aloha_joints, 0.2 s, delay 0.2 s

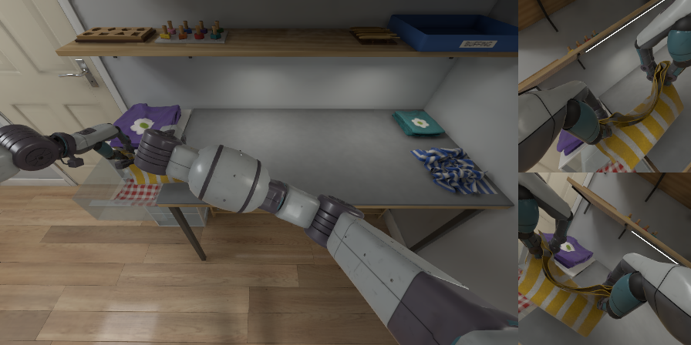R joints 65 1 -67 100 -3 -90 60, 669 271 1010, 31 5 -95, 93 16 32, 0, tips 23 44 153, 29 65 155, 5 62 153. L joints 44 82 -40 110 62 -26 21, 676 453 1008, 29 -11 -95, -91 26 -31, 0, tips 22 -45 154, 28 -66 155, 9 -65 155. Torso joints 521. Base. Head 0 49. Camera 163 0 1492, 66 0 -75, 0 -100 0
[0.760, 1.434, -0.701, 1.924, 1.090, -0.456, 0.367, 0.00, 0.022, -0.045, 0.154, 0.028, -0.066, 0.155, 0.009, -0.065, 0.155, 1.142, 0.011, -1.162, 1.751, -0.047, -1.571, 1.054, 0.00, 0.023, 0.044, 0.153, 0.029, 0.065, 0.155, 0.005, 0.062, 0.153, 0.521, 0.000, 0.000, 0.000, -0.001, 0.850]

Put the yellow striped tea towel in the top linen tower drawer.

[0.764, 1.429, -0.693, 1.933, 1.055, -0.502, 0.407, 0.00, 0.027, -0.086, 0.135, 0.029, -0.040, 0.142, 0.007, -0.050, 0.148, 1.147, 0.014, -1.148, 1.744, -0.009, -1.555, 1.030, 0.00, 0.026, 0.084, 0.135, 0.029, 0.040, 0.143, 0.006, 0.053, 0.148, 0.521, 0.000, 0.000, 0.000, 0.000, 0.848]
